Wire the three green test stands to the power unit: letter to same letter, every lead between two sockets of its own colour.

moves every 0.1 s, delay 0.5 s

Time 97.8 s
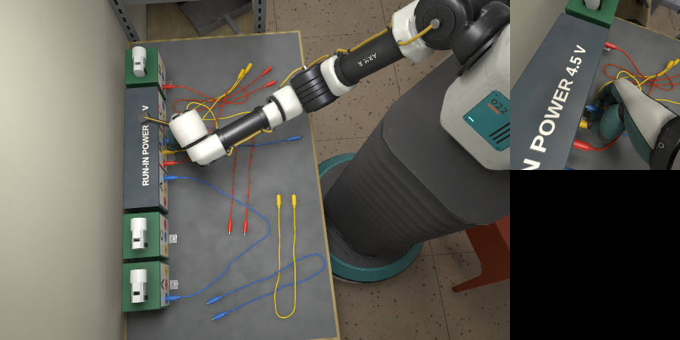C574 R446766349465588468503535594000t518536606i519556608m507545562r490543556l478542550e540710361

R488493496
R488493495
R488492494t504523484i505477482
hold
R493494496
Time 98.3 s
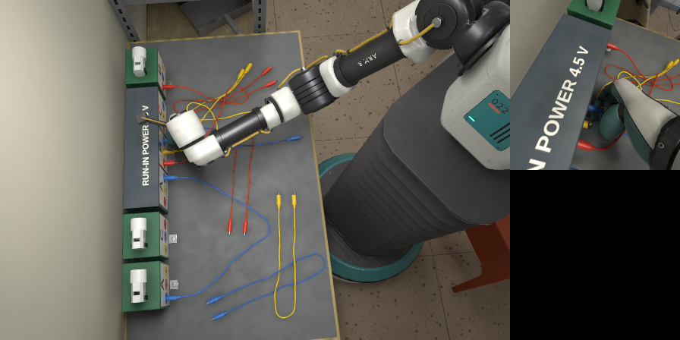C574 R444766348466589469504535594000t517537606i519556608m507545562r490543556l478542550e538709359

R501496500
R504497501
R504497501
R503497500500500500500
hold
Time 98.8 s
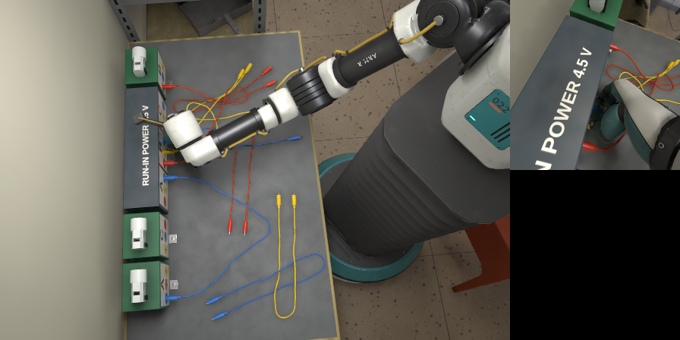C574 R443765348466589469504535594000t514538605i519558608m507545562r490543556l478542550e537708358

hold
Rt502512492i502487492
R502497500t499500500i500499500
Rt500498500i500502500
Rt500496501i499504500
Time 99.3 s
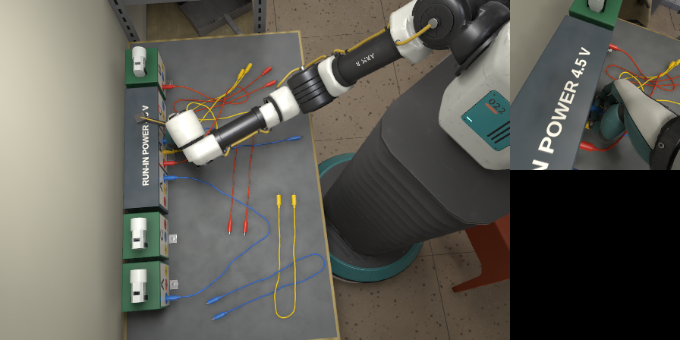C574 R444765349465588468503535594000t516537606i519557608m507545562r490543556l478542550e539709360

Rt500497499
hold
R504498500t500499500m500499504r500499502l500499501
R509498501t501500501m500498507r500498506l501498505
R514498503i499500499m500499509r500499504l501498504
R516498504r500498506l501499506
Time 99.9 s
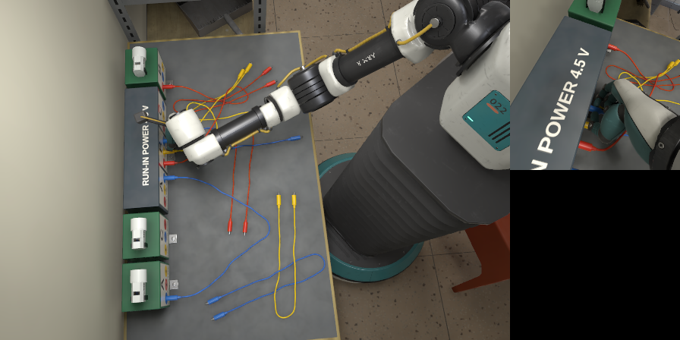C574 R444765349465588468503535594004t516534606i519560609m507545562r490543556l478542550e539709360

R512498502m500501504
R507498500l500499504
Rm500500502r500500502l500500502
Rr500500502
hold
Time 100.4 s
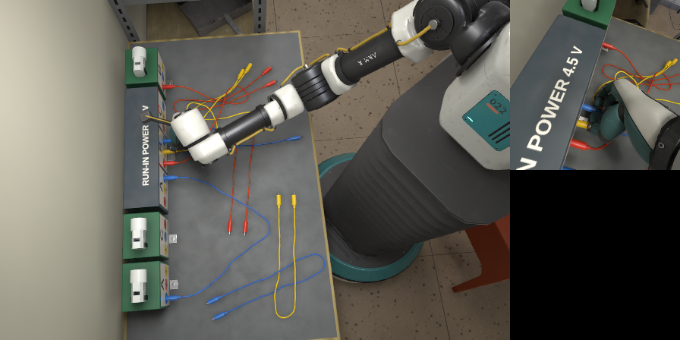C574 R448765350465588468503535594005t517533606i518561608m507543571r490541561l478540555e542711364

R501497500t501497500i500502500
R505490502
R509484505t500498500
R516483506501496501500
R521487505501491501500
R522492503501485500500
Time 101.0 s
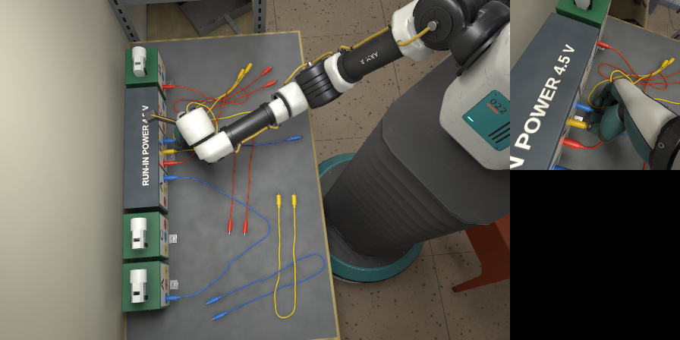C574 R450765350465588468503535594005t517533606i518562608m507543574r490540566l478539559e543712365

R519496502502481500500
R516499501502480501500
R515500500502480502500
R515500500502480502500
R515500500501480501500
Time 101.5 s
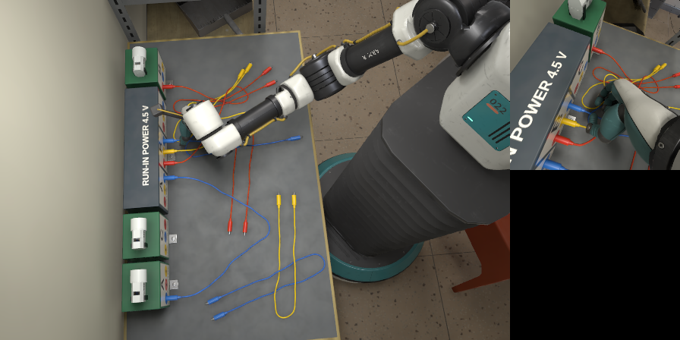C574 R456759352467588466496534594008t517530606i518563608m507543574r490540566l478539559e550714375

R515500500501480501500
R515500500501479502500
R515500500501480502500
R515500500501480502500
R515500500501480502500
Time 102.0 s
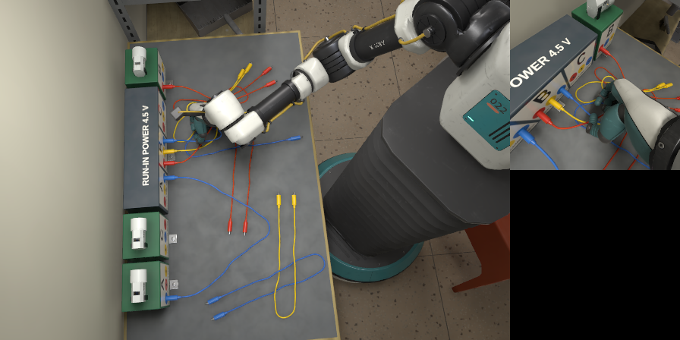C574 R464760352478589460463530588008t517530606i518563608m507543574r490540566l478539559e557714387

R515501500501480502500
R514500500501480503500
R514500499500480503500
R515500499500480502500
R515500500500480502500
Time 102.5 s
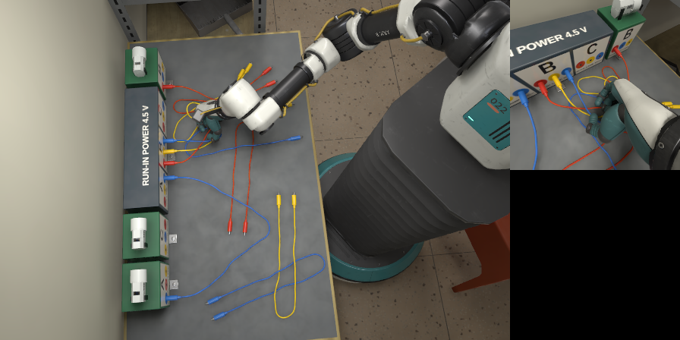C574 R472760352490589456434527570008t517530606i518563608m507543574r490540566l478539559e563709400

R514500500500479502500
R514500499500480502500
R514501499500480502500
R514501499499480502500
R514500499499480502500
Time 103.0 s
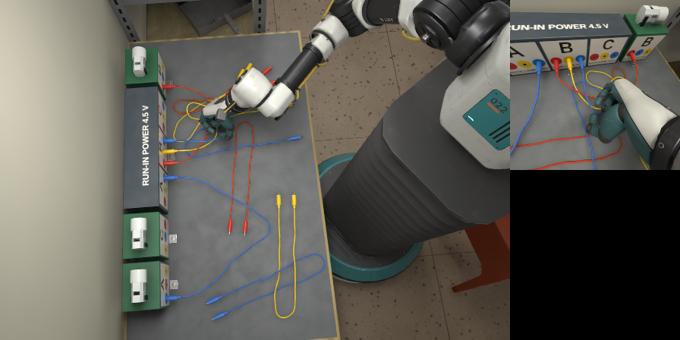C574 R480761352502590456413523544008t517530606i518563608m507543574r490540566l478539559e565700413

R514500499499480502500
R514500499499480502500
R514500499499480502500
R515500499499480502500
R515500499499480502500
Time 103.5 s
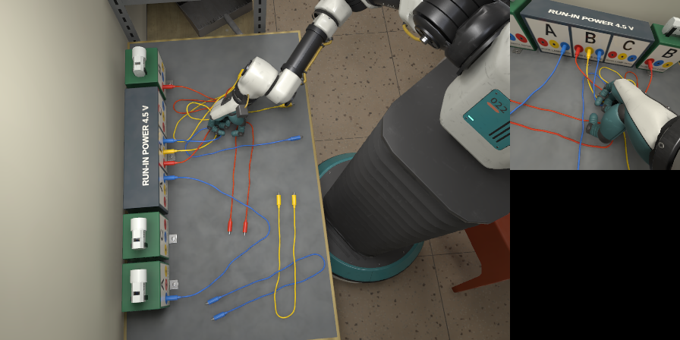C574 R487762352514590458403520511008t517530606i518563608m507543574r490540566l478539559e564690422

R514500499498480502500
R514500499498479502500
R514500499498480501500
R515500499499480501500
R515500499499480501500
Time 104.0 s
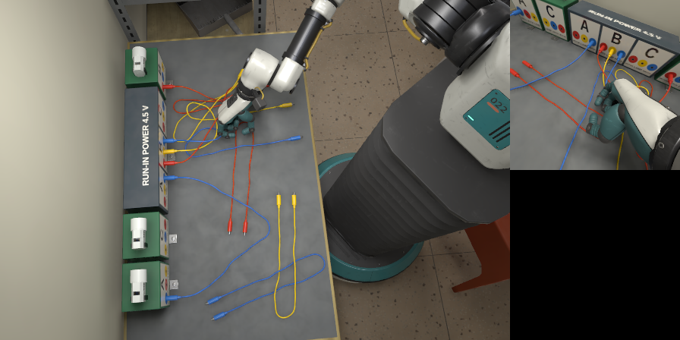C574 R495763353524590463404516476008t517530606i518563608m507543574r490540566l478539559e560680426

R515500499498479501500
R515500499498479501500
R515500498498479501500
R515500498498479501500
R515499497498479500500
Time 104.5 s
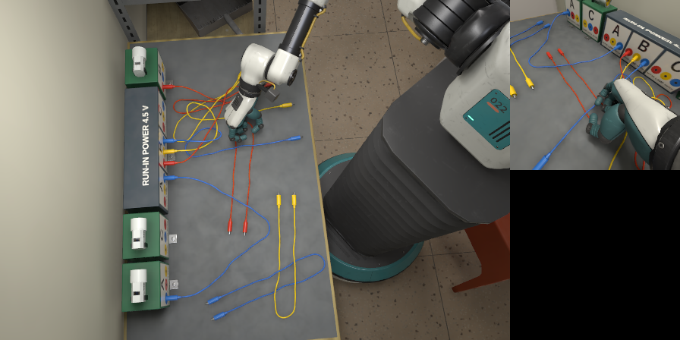C574 R501763353532590470416513448008t517530606i518563608m507543574r490540566l478539559e555673428

R515499498498480500500
R515500498497480500500
R516500498497480500500
R515500498498479500500
R515500499498479500500
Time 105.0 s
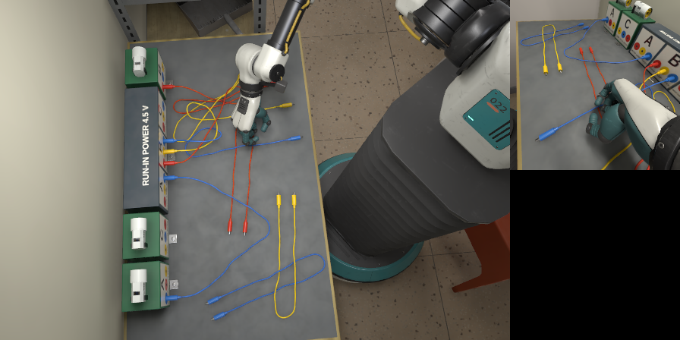C574 R510764353540590481442508419008t517530606i518563608m507543574r490540566l478539559e549670426

R515501499498480500500
R515501499498480499500
R515500498498480499500
R513500498499482499500
R512500499499484499500
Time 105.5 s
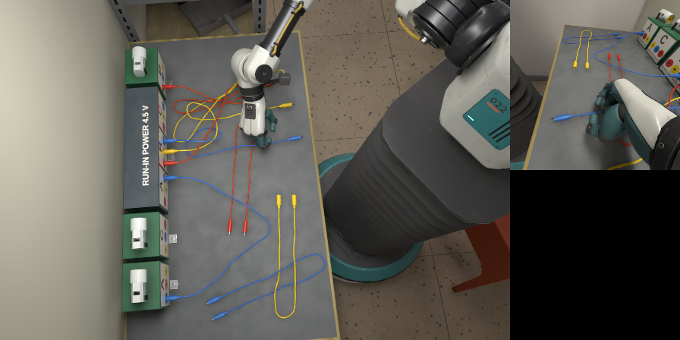C574 R517765353544589491470505405008t517530606i518563608m507543574r490540566l478539559e550676424

R510499499499487499500
R508499499499489499500
hold
hold
hold
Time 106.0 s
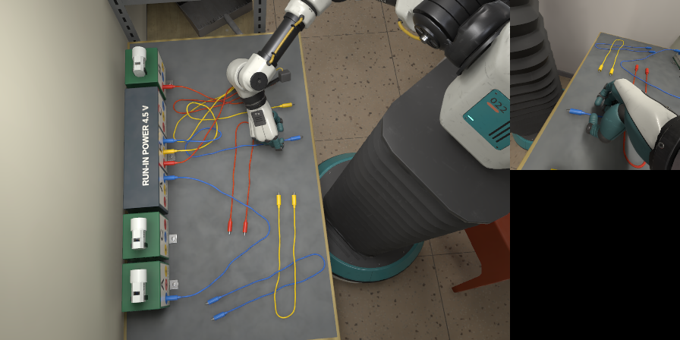C574 R524766353546589504507501400008t517530606i518563608m507543574r490540566l478539559e554688418

hold
hold
hold
R500499498
hold
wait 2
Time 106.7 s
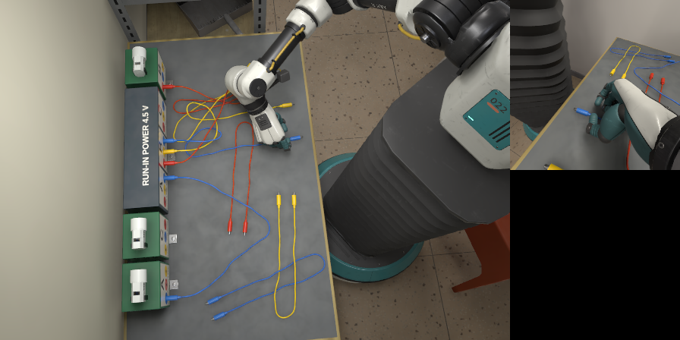C574 R527766353546588509519500402008t517530606i518563608m507543574r490540566l478539559e555691416

R506503500
R511508501
R515513501
R514515501
R511515501
R507514501
R503511500
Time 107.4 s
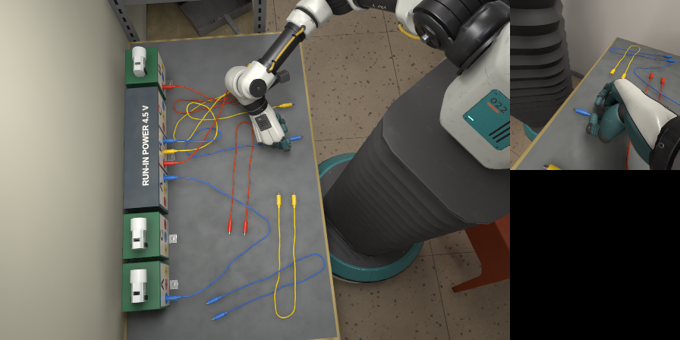C574 R528767353546588509519500402008t517530606i518563608m507543574r490540566l478539559e556692416

R501507499
hold
hold
hold
hold
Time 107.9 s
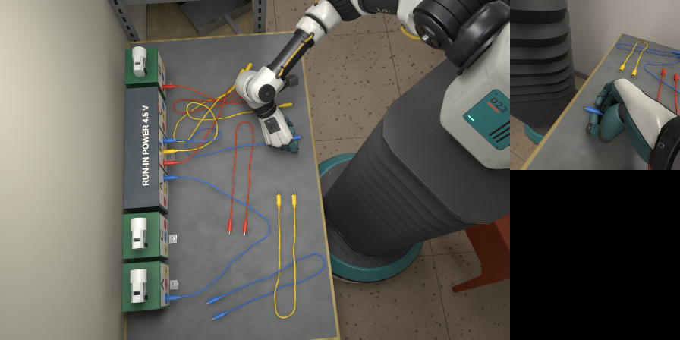C574 R533774354547588508519499402008t517530606i518563608m507543574r490540566l478539559e561697414

Ri499501501
Rt499504501i500496501
hold
Ri500495500
Rt499503500i500495500
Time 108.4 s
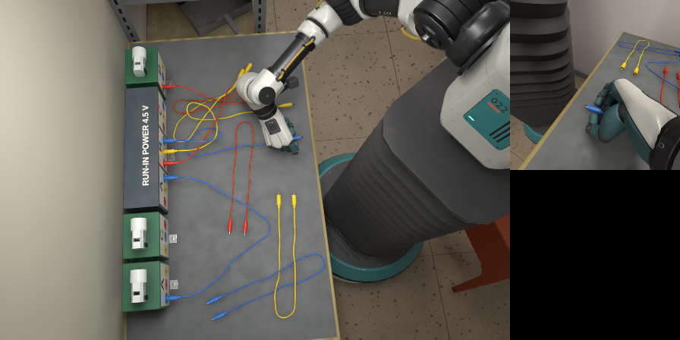C574 R533776354546588509519500402008t518531606i518563607m507543574r490540566l478539559e562698413

Ri500495500
Rt499500499i500498499
Rt500510494i502489493m500500498r500500498l501500498
Rt502520488i504482487m500500497r500500497
R500497500t503524485i505479485m500500497l501500497
